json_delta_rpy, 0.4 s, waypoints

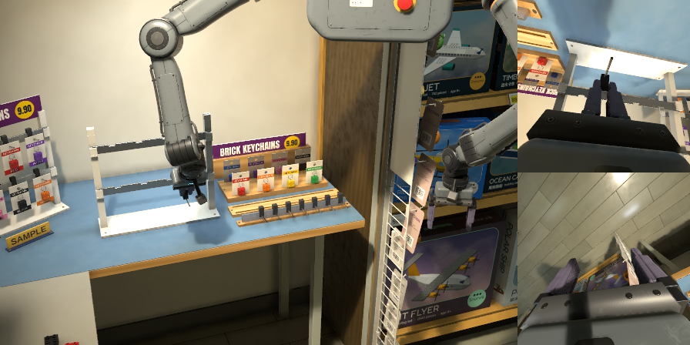R 50 -240 100, 0 0 -100, 0 100 0, 94. L 68 530 144, 58 30 -75, -46 89 0, 15. Base. Camera -1506 30 992, 89 16 -44, 17 -99 -1

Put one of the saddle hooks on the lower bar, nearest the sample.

{"right": {"position": {"x": -0.3, "y": 0.0, "z": 0.0}}, "left": {"position": {"x": -46.4, "y": 146.2, "z": 38.5}, "rotation": {"roll": 2.7, "pitch": -4.5, "yaw": 0.1}, "grip": 0.00}, "base": {"forward": -0.1, "left": 0.0, "turn_left": 0.0}}
